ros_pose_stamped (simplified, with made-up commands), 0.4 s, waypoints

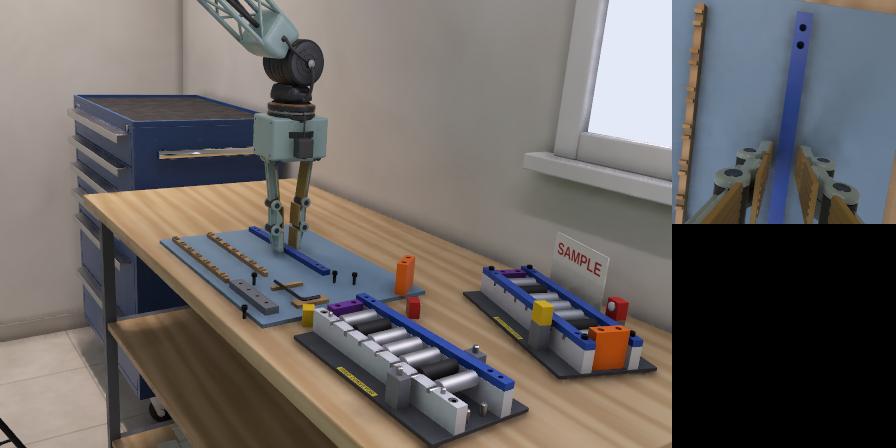R 1061 137 36, 0 0 -100, 100 -1 0, 26. Base. Camera 421 -951 429, 55 79 -27, 83 -56 6
pose: {position: {x: 1.0610, y: 0.1374, z: 0.0362}, orientation: {x: -0.710, y: -0.704, z: 0.000, w: 0.000}}
gripper: {position: 0.0263}
base: {forward: 0.0000, left: 0.0000, turn_left: 0.000}

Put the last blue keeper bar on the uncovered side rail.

pose: {position: {x: 1.0610, y: 0.1373, z: 0.0364}, orientation: {x: -0.710, y: -0.704, z: 0.000, w: 0.000}}
gripper: {position: 0.0074}
base: {forward: 0.0000, left: 0.0001, turn_left: 0.000}
